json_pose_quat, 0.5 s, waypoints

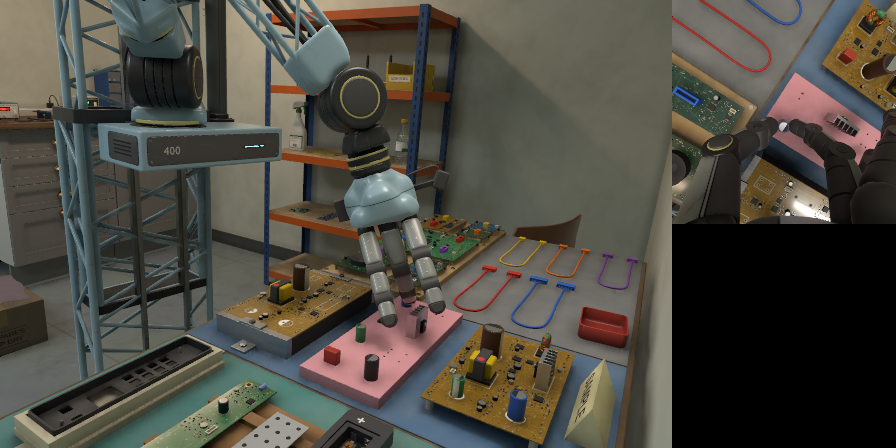R 707 21 46, 29 19 -94, 65 -76 5, 13, tips 0 -20 176, 30 124 157, 0 16 178, -30 123 159. Camera 1084 -544 315, -66 71 -26, 72 69 5
{"arm": {"position": [0.707, 0.021, 0.046], "rotation": [0.036, -0.922, -0.345, -0.173], "gripper": 0.013, "thumb": [0.000, -0.020, 0.176], "index": [0.030, 0.124, 0.157], "middle": [0.000, 0.016, 0.178], "ring": [-0.030, 0.123, 0.159]}}

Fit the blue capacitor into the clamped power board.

{"arm": {"position": [0.700, 0.000, 0.068], "rotation": [0.021, -0.949, -0.260, -0.176], "gripper": 0.000, "thumb": [0.000, -0.012, 0.172], "index": [0.030, 0.110, 0.169], "middle": [0.000, 0.003, 0.173], "ring": [-0.030, 0.109, 0.169]}}
